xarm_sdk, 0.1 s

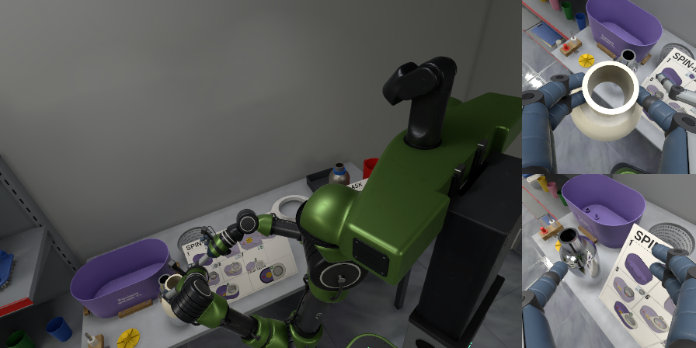R 605 326 320, 72 41 -56, 49 -87 1, 96, tips 0 -57 145, 12 56 147, -12 56 147. L 475 464 404, 73 23 -65, 30 -95 -1, 49, tips 0 35 145, 12 -32 146, -12 -32 146. Base. Camera -189 580 1205, 65 -48 -60, -67 -73 -14
right.set_servo_cartesian([604.5, 325.8, 319.5, 179.3, -55.9, 30.2])
right.set_gripper_position(648)
right.move_thumb(0.0, -57.5, 145.4)
right.move_index(11.5, 56.0, 146.9)
right.move_middle(-11.5, 55.6, 146.8)
left.set_servo_cartesian([475.2, 464.5, 403.5, -179.5, -49.7, 17.0])
left.set_gripper_position(333)
left.move_thumb(0.0, 34.8, 145.2)
left.move_index(11.5, -32.0, 145.5)
left.move_middle(-11.5, -31.5, 145.6)
base.move(0.0, 0.0, 0.0)

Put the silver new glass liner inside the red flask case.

right.set_servo_cartesian([604.6, 324.7, 319.7, 179.4, -56.0, 30.1])
right.set_gripper_position(652)
right.move_thumb(0.0, -57.8, 145.3)
right.move_index(11.5, 56.3, 146.8)
right.move_middle(-11.5, 56.0, 146.8)
left.set_servo_cartesian([475.2, 463.4, 404.1, -179.3, -49.8, 16.8])
left.set_gripper_position(233)
left.move_thumb(0.0, -1.1, 133.2)
left.move_index(11.5, -3.4, 135.3)
left.move_middle(-11.5, -3.8, 136.3)
base.move(10.5, 37.8, 1.1)
